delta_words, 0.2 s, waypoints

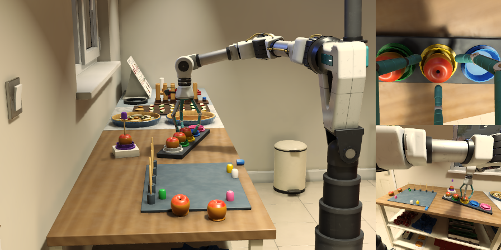R -20 515 2183, 0 100 0, 71 0 71, 69, tips 0 -41 200, 35 20 200, -35 20 200. Base. Camera 1379, 0 22 98, 100 1 0

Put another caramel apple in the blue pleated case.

R up 51 near 58 tipaway 0 open 5t500498500i503502500m497502500 B500500500
